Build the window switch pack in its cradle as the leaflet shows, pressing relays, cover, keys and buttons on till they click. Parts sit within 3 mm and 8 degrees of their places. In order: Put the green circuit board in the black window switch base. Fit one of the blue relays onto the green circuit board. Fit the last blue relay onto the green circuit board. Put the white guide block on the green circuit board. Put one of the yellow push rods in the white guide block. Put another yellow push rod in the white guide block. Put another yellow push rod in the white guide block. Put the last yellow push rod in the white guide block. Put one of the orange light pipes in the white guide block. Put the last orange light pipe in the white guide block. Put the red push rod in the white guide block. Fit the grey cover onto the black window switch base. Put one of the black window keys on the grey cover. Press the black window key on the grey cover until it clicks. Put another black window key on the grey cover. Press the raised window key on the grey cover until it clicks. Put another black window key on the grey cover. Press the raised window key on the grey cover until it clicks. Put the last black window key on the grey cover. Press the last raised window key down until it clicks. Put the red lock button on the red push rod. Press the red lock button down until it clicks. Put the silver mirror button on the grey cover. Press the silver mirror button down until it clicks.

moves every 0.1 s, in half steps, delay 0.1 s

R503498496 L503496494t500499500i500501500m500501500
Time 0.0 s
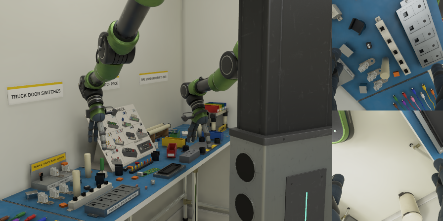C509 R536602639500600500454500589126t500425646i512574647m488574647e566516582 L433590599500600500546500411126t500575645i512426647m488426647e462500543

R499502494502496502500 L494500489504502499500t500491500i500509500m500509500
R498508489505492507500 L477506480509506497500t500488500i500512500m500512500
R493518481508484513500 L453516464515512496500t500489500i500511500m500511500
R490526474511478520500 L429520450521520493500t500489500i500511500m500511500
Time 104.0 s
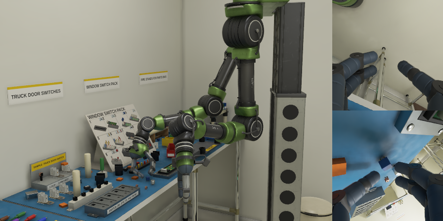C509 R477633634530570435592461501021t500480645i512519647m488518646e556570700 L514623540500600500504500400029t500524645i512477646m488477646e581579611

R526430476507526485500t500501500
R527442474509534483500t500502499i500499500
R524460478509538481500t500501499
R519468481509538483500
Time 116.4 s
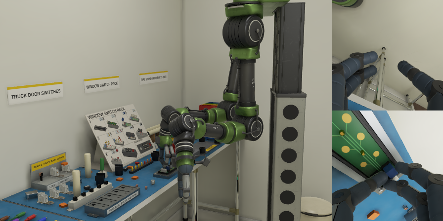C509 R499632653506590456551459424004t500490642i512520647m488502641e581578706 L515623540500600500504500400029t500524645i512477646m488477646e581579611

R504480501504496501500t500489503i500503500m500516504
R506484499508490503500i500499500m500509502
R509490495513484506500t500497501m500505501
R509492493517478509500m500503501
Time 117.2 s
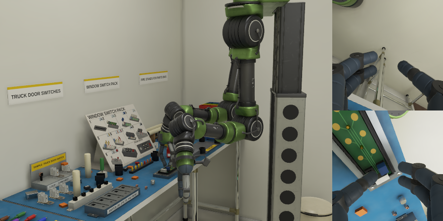C509 R502628651506596473568476431030t500476645i512524647m488523647e581578704 L515623540500600500504500400029t500524645i512477646m488477646e581579611

R516492490525468510500
R516492490525470510500
R516492490525472510500
R515494492521474510500
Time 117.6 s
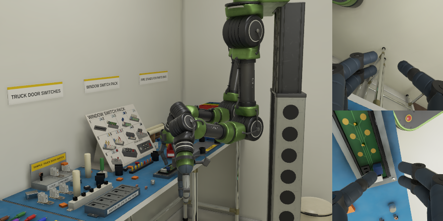C509 R504627650504599487580489441030t500476645i512523647m488523647e581578703 L515623540500600500504500400029t500524645i512477646m488477646e581579611

R513496494517480509500
R511496498511486506500
R506498499506492503500
hold
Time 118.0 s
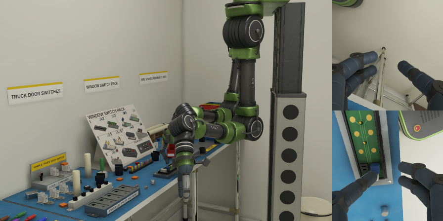C509 R506626649500600500588500452030t500476645i512523647m488523647e582578702 L515623540500600500504500400029t500524645i512477646m488477646e581579611

hold
R502498500
hold
R502496502
R503482509
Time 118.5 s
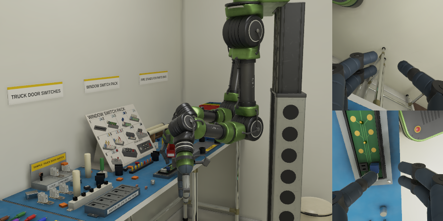C509 R506626649500600500588500453030t500476645i512523647m488523647e582578702 L515623540500600500504500400029t500524645i512477646m488477646e581579610

R501470516t500503500i500496500m500496500
R501466533500502502500t500504500i500495500m500495500
R500472551500506502500t500504500i500495500m500496500
R496476574499516504500t500503499i500497499m500497499
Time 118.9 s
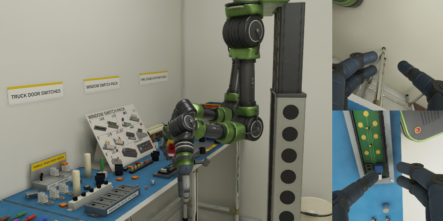C509 R506622652499600500588500453024t500479645i512520647m488519647e583578703 L514623540500600500504500400029t500524645i512477646m488477646e581579611

R494480594497524508500t500511496i500491497m500491497
R493480612496528510500t500503499i500497499m500497499
R495480625496530510500t500507498i500494498m500494498
R494478631497530508500t500495503i500504502m500504502
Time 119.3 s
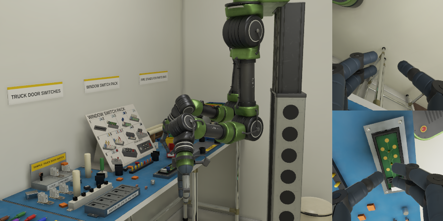C509 R505618669495600498580503441011t500486643i512514645m488514645e589579709 L514623540500600500504500400029t500524645i512477646m488477646e581579611

R492478631499528508500
R492478631499528508500
R492480631499528508500
R492480631499528508500t500499500
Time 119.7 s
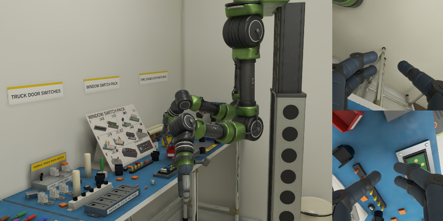C509 R503614693490599497568505427019t500481646i512518647m488517647e596580715 L515623540500600500504500400029t500524645i512477646m488477646e581579611

R492480631498528510500m500501500
R492478631498528510500
R493478629498528510500
R493478629499528508500
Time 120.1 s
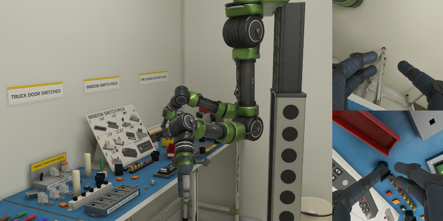C509 R501611713485599497556506417020t500481646i512518647m488518647e601579715 L515623540500600500504500400029t500524645i512477646m488477646e581579610

R492478631499528508500
R492478631499528508500
R490478630499530508500
R492482631497530508500
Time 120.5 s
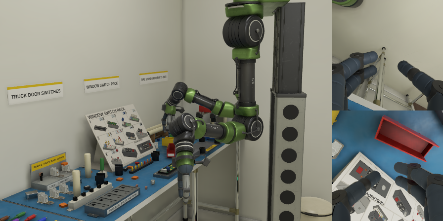C509 R500607736480598498541507409020t500481646i512518647m488518647e600580714 L515623540500600500504500400029t500524645i512477646m488477646e581579610

R490486630496532510500
R493496629498532510500
R493508627498532510500
R493524625499528508500
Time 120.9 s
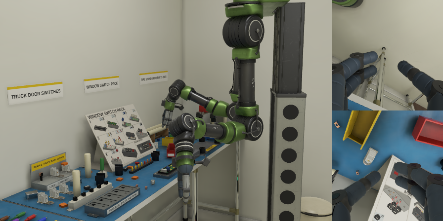C509 R498605762474597500520506402020t500481646i512518647m488518647e593580715 L515623541500600500504500400029t500524645i512477646m488477646e581579610

R494536623499524508500
R492550618499522506500
R491562614499522506500
R492572608499522506500
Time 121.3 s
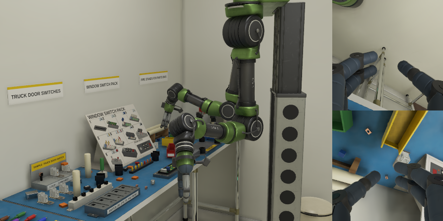C509 R496612784470595503505504400020t500481646i512518647m488518647e586579720 L515623541500600500504500400029t500524645i512477646m488477646e581579611

R493576604499522506500
R494576598499522506500
R495570592499522506500
R496558574499518506500
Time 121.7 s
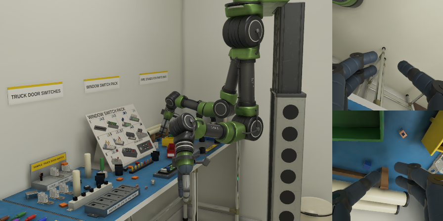C509 R495625803467594505491503400020t500481646i512518647m488518647e579577727 L515623541500600500504500400029t500524645i512477646m488477646e581579611

R497540552499512504500
R499522528
R500508510
hold
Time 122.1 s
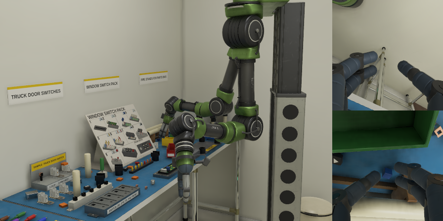C509 R494633813466594507484501401020t500481646i512518647m488518647e574575733 L515623541500600500504500400029t500524645i512477646m488477646e581579611

hold
hold
hold
R500498498
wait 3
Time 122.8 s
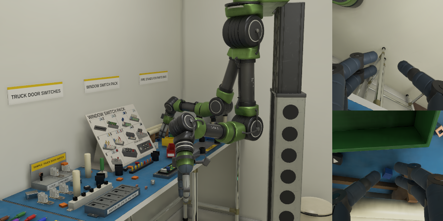C509 R494633812466594507484502401020t500481646i512518647m488518647e574575733 L515623541500600500504500400029t500524645i512477646m488477646e581579611

R494504501501500504500
R485510504
R481516505501498504500
R483518505501498504500
R491520503
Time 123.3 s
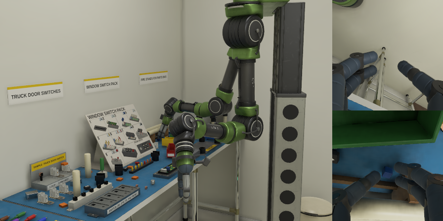C509 R492634813464593508484502401020t500481646i512518647m488518647e573575734 L515623541500600500504500400029t500524645i512477646m488477646e581579611

R495518503
R500512502
hold
hold
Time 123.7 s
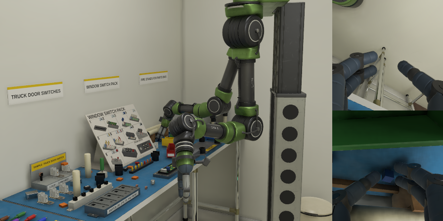C509 R490638814463593508485502401020t500481646i512518647m488518647e572574735 L515623541500600500504500400029t500524645i512477646m488477646e581579611

hold
R502500498501500494500
R502498498500500490500t500504500i500496500m500495500
Rt500505500i500495500
Rt500505500i500495500m500495500
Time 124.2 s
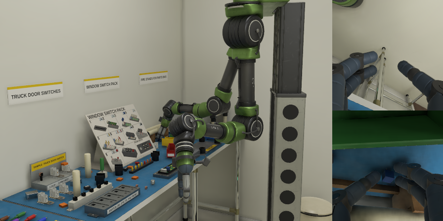C509 R490638814466594508485503401019t500481646i512517647m488517647e571574735 L515623541500600500504500400029t500524645i512477646m488477646e581579611

Rt500505500i500495500m500494500
Rt500503500i500495500m500494500
Rt500500499i500495500m500499500
Rt500500499i500495500m500500499
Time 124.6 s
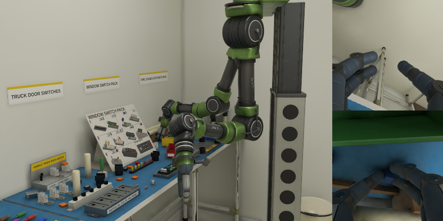C509 R490638814467594508485503401009t500486646i512511647m488513648e570574736 L515623541500600500504500400029t500524645i512477646m488477646e581579611

R500498500i500495500
Rt500503499i500499499m500495498
Rt500506498i500498498m500492498
R502494498t500509497i500497497m500490497
